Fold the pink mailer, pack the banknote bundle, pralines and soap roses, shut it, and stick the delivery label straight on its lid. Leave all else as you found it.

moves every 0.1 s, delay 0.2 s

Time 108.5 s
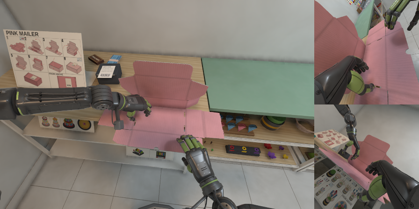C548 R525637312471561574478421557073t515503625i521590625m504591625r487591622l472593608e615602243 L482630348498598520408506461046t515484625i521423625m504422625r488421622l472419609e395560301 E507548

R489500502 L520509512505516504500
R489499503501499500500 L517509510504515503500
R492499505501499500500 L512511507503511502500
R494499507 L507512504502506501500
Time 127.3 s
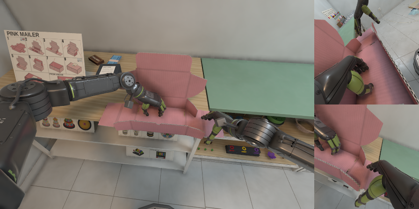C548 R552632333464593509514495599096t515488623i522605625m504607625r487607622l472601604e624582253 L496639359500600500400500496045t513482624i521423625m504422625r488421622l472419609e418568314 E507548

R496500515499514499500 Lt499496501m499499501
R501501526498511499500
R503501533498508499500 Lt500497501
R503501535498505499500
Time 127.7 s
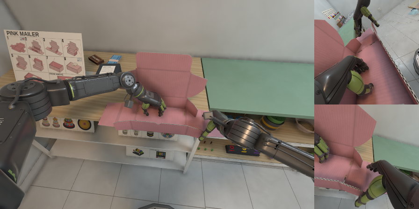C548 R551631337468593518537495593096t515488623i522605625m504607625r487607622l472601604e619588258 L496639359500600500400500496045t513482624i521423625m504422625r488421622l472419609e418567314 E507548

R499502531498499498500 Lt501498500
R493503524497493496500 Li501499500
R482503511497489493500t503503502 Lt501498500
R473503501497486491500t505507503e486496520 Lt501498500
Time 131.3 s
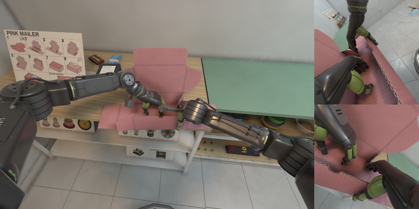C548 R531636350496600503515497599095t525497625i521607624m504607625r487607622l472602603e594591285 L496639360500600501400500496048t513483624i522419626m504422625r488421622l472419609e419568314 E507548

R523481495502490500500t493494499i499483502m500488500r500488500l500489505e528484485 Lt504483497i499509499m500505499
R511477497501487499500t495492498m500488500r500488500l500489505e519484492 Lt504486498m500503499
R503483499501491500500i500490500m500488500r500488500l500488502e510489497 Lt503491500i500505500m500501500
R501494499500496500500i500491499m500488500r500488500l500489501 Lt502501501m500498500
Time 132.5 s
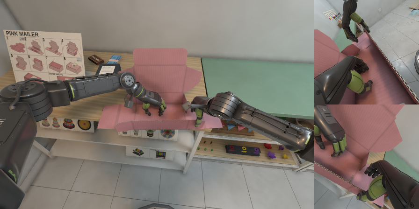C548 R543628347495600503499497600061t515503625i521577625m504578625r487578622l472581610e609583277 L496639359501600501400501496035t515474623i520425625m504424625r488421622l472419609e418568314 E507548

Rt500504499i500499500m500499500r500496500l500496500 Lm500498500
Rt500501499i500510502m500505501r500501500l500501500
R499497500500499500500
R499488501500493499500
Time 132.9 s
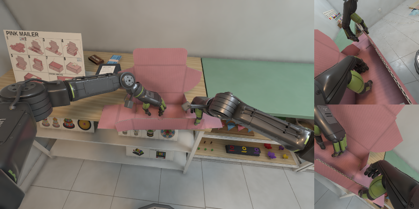C548 R542628347495600503499497600048t515511625i521573625m504575625r487575622l472577610e609583277 L496639359501600501400501496035t515474623i521424625m504424625r488421622l472419609e418568314 E507548

R499477501500487499500t500504499
R499473501500484499500t500504499r500501500
R499476501500485499500 Lt500509502
R499485500500491499500
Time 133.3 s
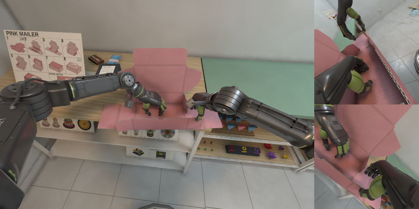C548 R542622348495600502486497599048t515515624i521578626m504578625r487578622l472580610e610580278 L496639359501600501400501496035t515474623i521424625m504423625r488421622l472419609e418568314 E507548

Rt500499500
R499499500t500499501
hold
hold
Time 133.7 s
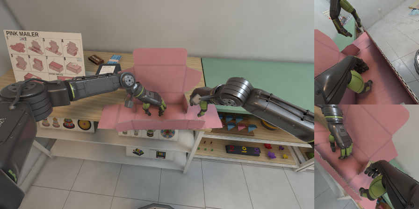C548 R542617348496600502475497597046t515517624i521578626m504578625r487578622l472580610e612576278 L496639359501600501400501496035t515474623i521424625m504423625r488421622l472419609e418568314 E507548

hold
R509503506498504501500t500488500i500511500m500511500r500512500l500512499 L495511495
R519507513496509503500t500476500i500523500m500523500r500521500l500521495 L495510495
R526510517495513504500t500473498i500523499m500526500r500524500l500520493
R527511520494514503500l500513494 L496509495
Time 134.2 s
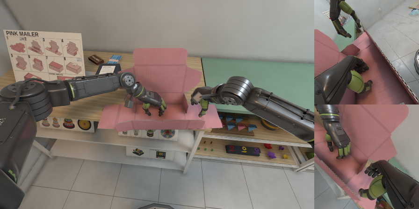C548 R545618350495600500479499598058t515511625i521584626m504584625r487584622l472588609e612576278 L496639359501600501400501496035t514473623i521424625m504423625r488421622l472419609e418568314 E507548

R525517524495512503500i500507498r500509499
R519523528496509503500e490505508 L495509496
R511526524498506501500m500501500e488505510
R503524519
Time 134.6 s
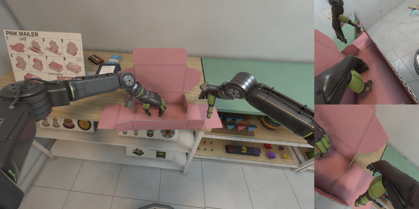C548 R556624359489599493497506600096t515488623i521604625m504606625r487605622l472604602e611577278 L496639359500600500400500496036t514474623i521424625m504423625r488421622l472419609e418568313 E507548

R499521510
R499519504
R498517500
R498515497500500500500
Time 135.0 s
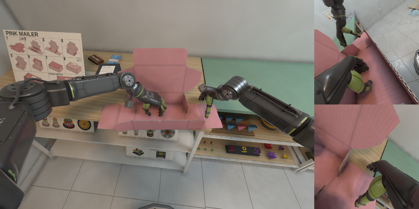C548 R558635366488599492500508600096t515488623i521605624m504606625r487606621l472605602e606580281 L496639358500600500400500496036t514474623i521424625m504423625r488421622l472419609e418568313 E507548

R498510493500501500500
R499509487499502500500
R499507485497503500500 L496509496499502501500
R499506485497503500500m500494502 L495509495499503501500
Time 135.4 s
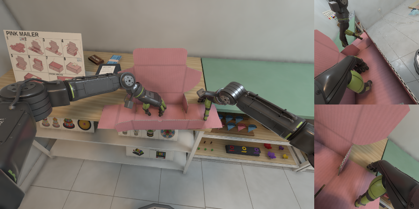C548 R558638365488599495501505600096t515488623i521605624m504610624r487606621l472605602e606583281 L496639359501600501400501496036t513473623i521424625m504422625r488421622l472419609e418568314 E507548

R500506485497503500500m499489503 L495509495499504501500
R500505484496504500500m499487503 L495509494499504501500e502503500
R500505483496504500500m499486504 L496509495499504501500e502502500
R500506483496503500500m499486503r500498501 L496509495499504501500
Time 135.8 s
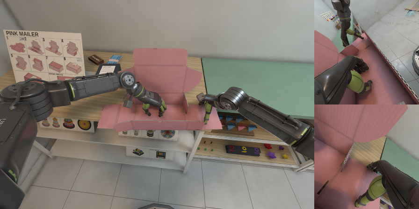C548 R558639360488599497506504600096t515487623i521606624m505614623r487608621l472605602e608584277 L496639358500600500400500500036t514474623i521423625m504423625r488421622l472419609e418568313 E507548

R500506484496503500500m499486503 L496509495500504501500
R500505485496503500500m499484503 L495508495500503500500t501509501
R501498490m499483503r500498501 L494503496499499500500t501514502i500494501m500495501r500496500l500496500
R502490495497501501500m499483503 L492499497499494501500t501522502i500486501m500488501r500488500l501492499
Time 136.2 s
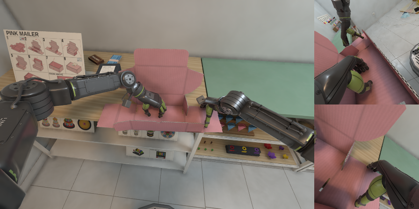C548 R558638355488599497510504599096t515487623i521606624m505612624r488607621l472605602e611584274 L496639357500600501400500506036t514474623i521424625m504423625r488421622l472419609e419568314 E507548

R500486494500497503500 L492500498500491501500t501525501i500482500m500484500r500483500l500486497
R496484489503492506500m499500500r500501500 L492504497500491500500t500520499i500486499m500486499l500490498
R495488484504490507500m500509499 L495509497500494500500t500514498m500488499
R495492482505489507500m500511498 L497513498t500509499m500491500
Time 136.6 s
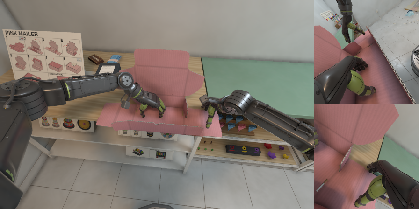C548 R558634352485599496507505600096t515488623i521606624m504595627r488606622l472605602e613583272 L494639356500600500400500498071t515496625i521408626m504411625r488408622l473408608e416566312 E507548

R494496483505489507500e514494482 L497514498t501508499l500498499
R494496486505490507500
R495497492503494505500 L494513497
R497499497
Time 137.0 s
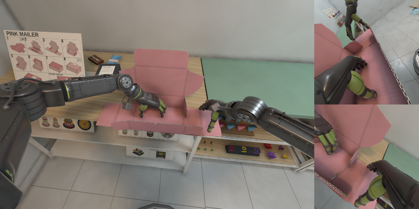C548 R555631346475597501491497600096t515488623i521606624m504606625r488607622l472605602e619581265 L493639357500600501400500494083t514503624i521404625m504405624r488404622l472404607e415567313 E507548

Lt501505499m499494501
hold
Lm499494502
Lt501503500
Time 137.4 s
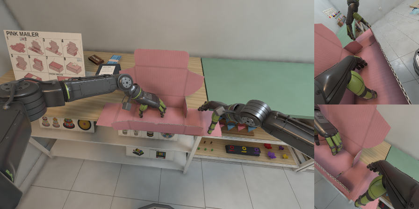C548 R554631344472596501488495599096t515487623i521606624m504606625r488607622l472605602e621580262 L494639357500600501400500494085t515504624i521404625m504405624r488404622l472403606e415567313 E507548

Lm499494502
Lt501502500
hold
Lt501502500
Lt501501500
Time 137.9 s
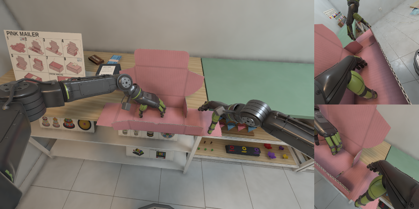C548 R554631344472596501488495599096t515487623i521606624m504606625r488607622l472605602e621580262 L493639357501600501400501494085t515504624i521404625m504404625r488404622l472403606e415567313 E507548

hold
Lm498494501
Lt501500500
hold
R499500498
R497501488500505503500 L496516497t501500500
R494501478499512506500 L496517497t501499500
R492501474499515506500 Lm498493501
R492501478500516506500 L495518497
R492502488500517504500 Lt502498500
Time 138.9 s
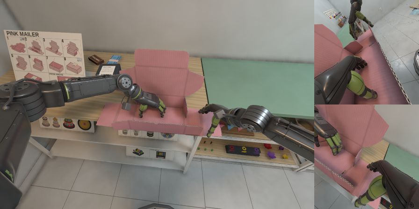C548 R553631340468595503497495600096t515487623i521606624m504606625r488607622l472605602e622582259 L494639357501600501400501494085t515504624i521404625m504405625r488404622l472403606e415567313 E507548

R492501499500518501500 Lt502497500
R492500507500518500500
R494500512499516500500
R498500522498511500500 Lt502497501
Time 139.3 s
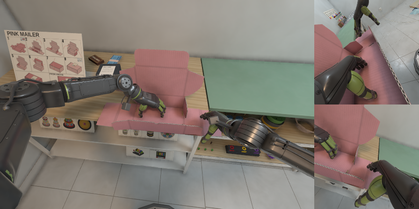C548 R549631334465593513522495597096t515487623i521606624m504606625r488607622l472605602e620588256 L493639358501600501400501494085t515504624i521404625m504404625r488404622l472403606e415567313 E507548

R502501531498507499500e486503522 Lt502497501
R504502535498505499500e487499522
R503502533498503499500 Lt502496501
R497502527498497497500
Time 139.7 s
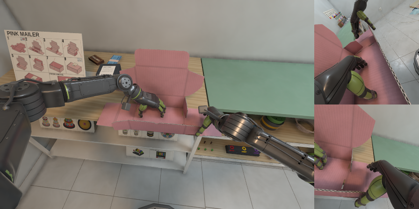C548 R549632343468593518540496592096t515487623i521606624m504606625r488607622l472605602e614593263 L494639358501600501400501494085t515504624i521404625m504404625r488404622l472403606e415567313 E507548

R490502519497491495500t501503501 Lt502496501
R480503508497488493500t504507503
R472504500498487491500t507509504 L497518496t502496501m500494501
R467504498499489490500t510510504 Lt502495501m501494501
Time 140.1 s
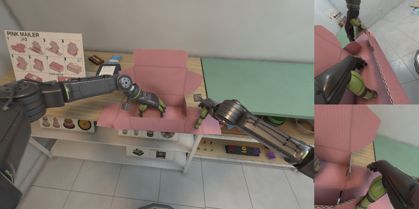C548 R548633353472595513536498593096t510482620i521606624m504606625r488607622l472605602e609592271 L493639358501600502400501494085t515503624i521404625m503404625r488404622l472403606e415567313 E507548

R465504500501492491500t511510504
R466505501502494491500t512510504 Lm501494502
R466505502502496492500t514511504e475503519 Lm502494502
R466507503502498493500t517513505 Lt502494501
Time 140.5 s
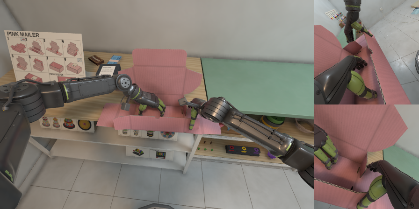C548 R538634352483598507519496598096t508483621i521606624m504606625r488607622l472605602e602592278 L493639358502600502400502493085t515504624i521404625m503404624r488404622l472403606e414568313 E507548

R466508505503500493500t519515506
R469506506503501493500t517515505
R474505505503501494500t513516505 Lt502493501m503495502
R484504505502501496500t511517505i501501500
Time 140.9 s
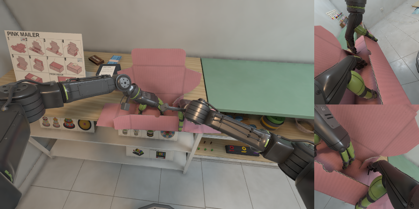C548 R526635352493599509513492599096t514483621i520605624m504606625r488607622l472605602e593594285 L493639359502600502400503493085t515503624i521404625m502403625r488404622l472403606e414568313 E507548

Rt510517505i502501500 Lt501494501m503496502
Rt509517505 Lm504497502
Rt508518505
Lm504497502
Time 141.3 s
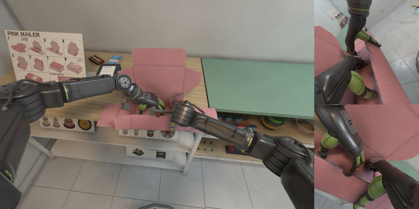C548 R520636352499599511512489599096t517482621i521605624m504606625r488607622l472605602e586595288 L493639359502600502400502493085t515502624i521404625m503402625r488404622l472403606e415568313 E507548

Rt507518505
Rt507518505 Lm504498502
R498501500502501500500t501509503i499491501m500494500r500490500l500492504
R499500491504500501500t499506502i499490501
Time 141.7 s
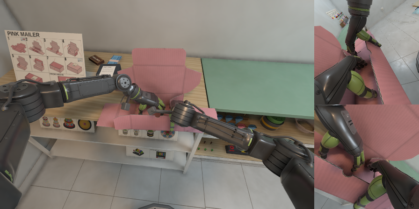C548 R520636352499599511512489599096t517483621i522606624m504606625r488607622l472605602e586595288 L493639359502600502400502492085t515503624i521404625m503403625r488404622l472403606e415567313 E507548

R500499484506499502500t499504501i499494500r500495499
R501498479506499501500i500499499m500494500r500497499l500501500e512504490 Lt500493501m504499502
R508497479508499502500t499513503i500498500m500498500r500496500l500498501
R519496482511499503500t500515503i500495501m500497500r500498500l500499500 Lt499493501
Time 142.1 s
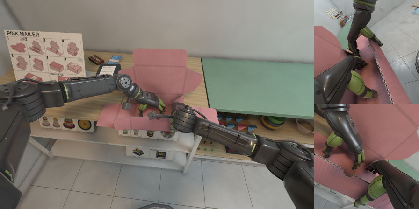C548 R520635348497599517511484598096t516488623i521596625m504600625r488598622l472597606e589597284 L493639358501600502400501492085t516503624i521404625m504403626r488404622l472403606e415567313 E507548

R529496484514500504500t500516502i500495501m500498500 Lm502500501
R535495485516500505500t500510501i500496501 Lt498493501
R536495488515500505500t499500500i500501500m500498500e537495463
R536496492513500504500t500493498i500505499m501500500l501499501e534490466 Lt498492501
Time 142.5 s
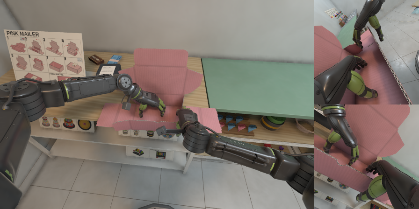C548 R527634340493594532511468594078t515502626i521592626m504597625r488596622l472596606e600598275 L494639358501600502400501492085t517503624i521404625m505403626r488404622l472403606e415567313 E507548

R533498498510500504500t500492498i500505499m500501500e527489471 Lt498492501m502500501
R528499504508500503500t500495499m500501500e520490477
R520500512505499503500l500501500e511492488 Lt498491501
R510500519503499503500e504495500 Lt498491501
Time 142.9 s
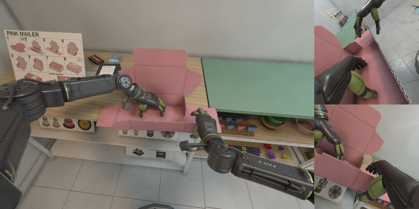C548 R541631338487585550514451586081t515500624i521595625m504596625r488596621l472596606e614595260 L493639358501600502400501492085t516503624i521404625m504403626r488404622l472403606e415567313 E507548

R503500524501499502500 Lm502501500
R497500525499499502500
R492501523497498503500
R487501521495498502500 Lt498490501
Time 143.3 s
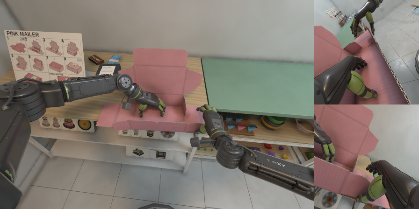C548 R547631345482582554514447584084t515497624i521596625m504596625r488596621l473596607e616592259 L493639358501600502400501492085t515503624i521404625m504403625r488404622l472403606e415567313 E507548

R481502518493498500500
R475503514490497498500t501502500 Lm502502502
R471504509487497496500t502502500e480492532 Lt498489501
R470504504485498494500t503501500
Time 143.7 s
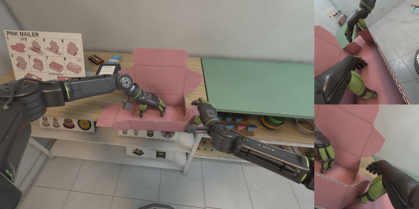C548 R542632354479585548513454588084t513497624i521596625m504596625r488596621l473596607e611592267 L493639358500600501400500493085t515504624i521404625m504403624r488404622l472403606e415567313 E507548

R469504501484499493500t503493500i500505500m500505500r500506500l500505498
R468504500485500492500t504491499 Lt498488501m502502502
R469503501487502491500t504487497i501510498m500509500r500507500l499508496
R471504500488503491500t504489497i502509498r500506500
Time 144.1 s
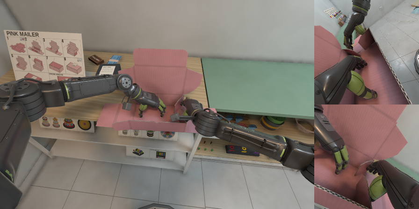C548 R530635355485595528508473596084t513498624i520597625m504597625r488597622l473597606e602589280 L493639358500600501400500493085t515504624i521404625m504403625r488404622l472403606e415567313 E507548

R479503499491503493500t503490497i502508498e471496519 Lm502503502
R491501500i501505498e487495510 Lt499488501
Ri500501499m500501500e497498503 Lm501504502
R501500499500500500500t504497498
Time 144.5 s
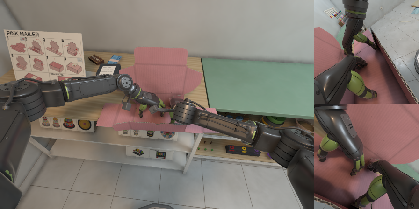C548 R519636355497599512509489599096t516488622i522607624m504606625r488606622l472604602e588588291 L494639358500600501400500493085t515503624i521404625m504402625r488404622l472403606e416567313 E507548

Rt504498499i500502499 Lm501505502
Rt503498499 Lt498487502
Rt501499499i500502499 Lm501505502
Rt499499499
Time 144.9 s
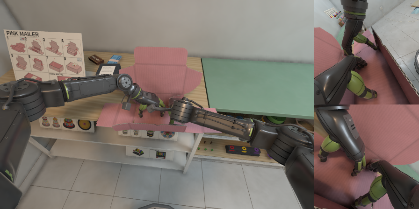C548 R519636355498599511509489599096t518488622i521604625m504606625r487607622l471604602e587587292 L493639358501600501400501493085t515503624i521404625m504403625r488404622l472403606e415567313 E507548

Rt501498499
R500500500t498499499i500503499 Lt498486501m501505502
hold
Rt501498500 Lt499493501i500502501m500502501
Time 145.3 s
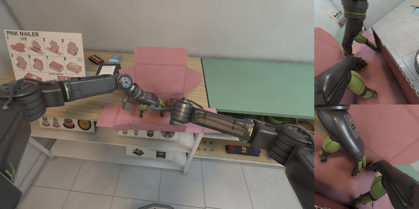C548 R519636355498599511509489599096t518489622i521602625m504606625r487607622l471604602e587587292 L494639358501600501400501493085t515503625i521404625m504403626r488404622l472403606e415567313 E507548

Rt501499500 Lt500490501i500505501m500503500
Rt501500500 Lt500486501i499508501m500504500
Rt499500500m501501500 Lt501484501
Lt501485502
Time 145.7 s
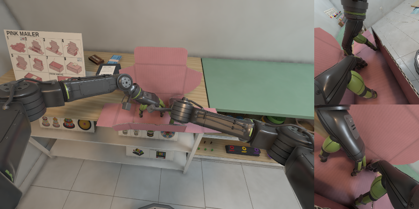C548 R518636355498599511509489599096t518489622i521604625m504606625r487607622l471604602e587587292 L494639358500600501400500493084t515504624i521407626m503403625r488404622l472403606e415567313 E507548

Rt501500500 Lt501488501i500503500
Lt501491501i500501500m501503500
R505500500499500500500t501500500 Lt501493501m501502501
R515500499496500501500t496500500 Lt501494501i500499500
R525500498494501502500t500499500 Lt500495501
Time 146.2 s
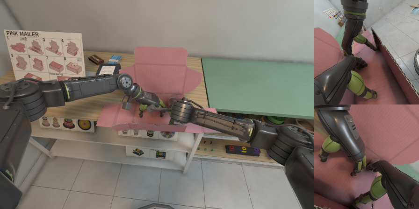C548 R519636355498599511509489599096t518490622i521604625m505606625r487607622l471604602e587587292 L494639358500600501400500493084t515504624i521407626m503404625r488404622l472403606e416567313 E507548

R531499497493501502500t500499500m499500500
R533498496495500502500t498499499 Lt500496501i500498500m501501501
R534493496499497502500t501499499i500503499
R530487495501494501500t499507503i500496501m500490500r500490500l501493504e530486484 Lt500497501
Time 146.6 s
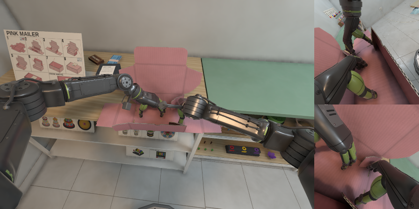C548 R530636353496600502510498599096t518490623i521604625m504607625r488607622l471604602e594585289 L494639358500600501400500493084t515504624i521407626m503404625r488404622l472403606e416567313 E507548

R519479497501489500500t499508503i500495501m500489500
R508474500501484499500t498507502i500494501m500495500r500495500l500497502 Lt500496501i500498500
R501472501501483498500i500496500m500497500r500498500l500498501 Lt501493501i500499500m501502501
R499472501500483498500t500502500i500499500m500498500 Lt501489501i500501500
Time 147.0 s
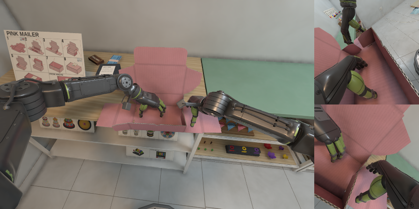C548 R540630352494600503498497600088t516496625i521600626m504597625r488598622l472598605e606580282 L494639358500600501400500493084t515504624i521408626m503404625r488404622l472403606e415567313 E507548

R499473501500484499500t501521502i500489502m500491500r500498500 Lt501487501i500502500m501503500
R499478501500487499500t500503500i500499500m500499500
R499488501500493500500t500515500i500492501m500497500 Lt501490501i500501500
R500497501500498500500t499488498i500504498m500504500 Lt501492501i500500501m501502501
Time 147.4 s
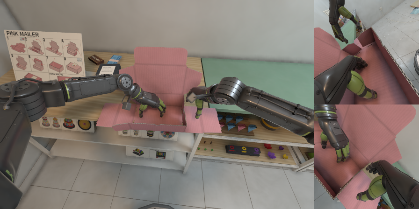C548 R540618352496600502473497596071t516507626i521593627m504593625r488597622l472597606e610573282 L494639358500600501400500493084t515504624i521407626m503404625r488404622l472403606e415567313 E507548

Lt501494501
Lt500495501i500499500
Lm501501501
Ri500501500 Lt500494501
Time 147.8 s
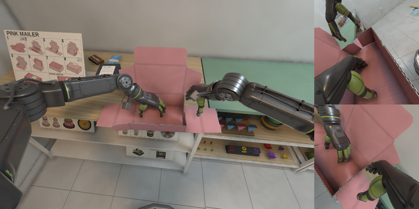C548 R540616352496600502469497595080t515500625i521595625m504595625r488597622l472597606e611571282 L494639358501600501400501494084t515504624i521407626m503404625r488404622l472403606e415567313 E507548

Lt501495501
R500500500 Li500498500
Lt501496501
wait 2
R491499501500492499500 L495507495
R483498502500485499500 L493497495499499501500
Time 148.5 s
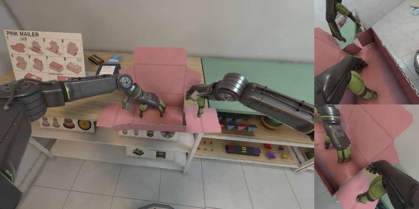C548 R540617352496600502470497595084t515498624i521596625m504596625r488597622l472597606e611571282 L494639358501600501400501493084t515504624i521408626m504404625r488404622l472403606e415567313 E507548

R479497502500482499500e491493511 L488487495499493500500t501495501i500501500e485486495
R479496500500481499500 L482478495499486500500t500492500i500503500m500504500
R479496499500481499500 L478476496500483500500t500502500i500498500m500500499
R479497499500482499500 L476479497499483499500t500510499i500491500m500493500r500493500l500495498
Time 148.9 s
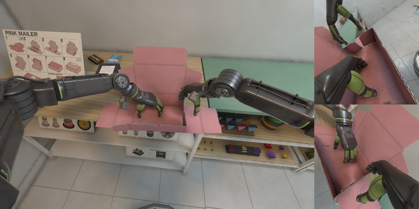C548 R533616352497600501450498586084t515498624i521596625m504596625r488597622l472597606e608570283 L490636355500600500401500486079t515499625i521406626m504404626r488404622l472403606e412564310 E507548

R480497500500482499500 L471483499498483498500t500516498i500487498m500488500r500492500l500493496
R481498501500482499500 L467488501497483497500r500492500
R480497501500481499500 L463491502496483496500r500495500e475494480
R480499501500481499500 L461493502496484496500e476495479
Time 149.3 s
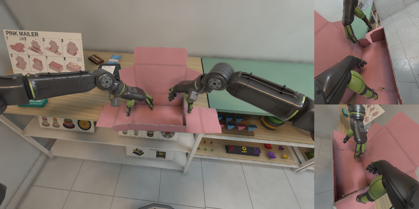C548 R525615353499600500428500569084t515498624i521596625m504596625r488597622l472597606e603568289 L478628355502600498408501461096t515509624i521397625m504397626r488397622l472398603e400556305 E507548

R482505501501482500500 L460494503496484495500e478498479
R484515500500483500500 L460496503495484495500
R489527500500484500500 L462494505495484494500
R493540500500486500500 L463495508495485492500
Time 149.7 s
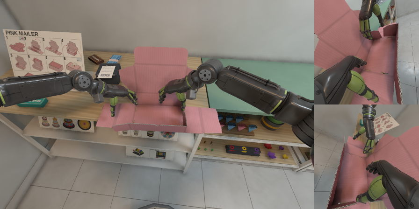C548 R517617354500600499411500546084t515498624i521596625m504596625r488597622l472597606e596569293 L462625357511599493421505439096t515512623i521398626m504394625r488393622l472396602e389554295 E507548

R496541500500489500500 L466496512495487491500
R498534500501491500500 L468497514494488490500
R499524500501495500500 L472497514495489489500
R500517499501498500500 L476497513496490490500
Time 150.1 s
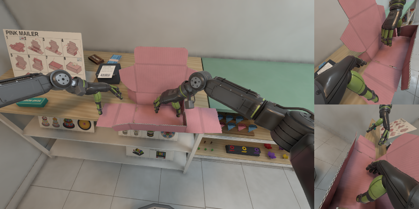C548 R513633354501600499404501528084t515498624i521596625m504596625r488597622l472597606e588577295 L446624361525596489437508423096t515512623i521398626m504394625r488393622l472396602e383556287 E507548

R501512499e496504500 L486498507498494495500
R502512498e496503501
R503513497499501499500 L501499500500500500500
R503514496499502499500m500503501
